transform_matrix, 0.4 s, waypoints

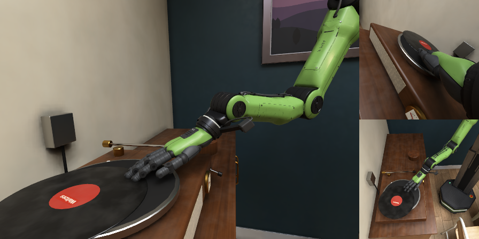R 666 -227 956, 21 0 -98, 96 -18 21, 31, tips 55 104 74, 27 144 96, 6 156 99, -18 147 95. Camera 846 125 1172, -47 -87 -16, -87 48 -5
matrix: 0.178 0.960 0.214 0.666 0.983 -0.182 0.000 -0.227 0.039 0.211 -0.977 0.956; gripper: 0.031; thumb: 0.055 0.104 0.074; index: 0.027 0.144 0.096; middle: 0.006 0.156 0.099; ring: -0.018 0.147 0.095

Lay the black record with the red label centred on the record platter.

matrix: 0.205 0.963 0.175 0.629 0.978 -0.210 0.009 -0.228 0.045 0.169 -0.985 0.948; gripper: 0.016; index: 0.028 0.140 0.100; middle: 0.003 0.143 0.112; ring: -0.018 0.144 0.098
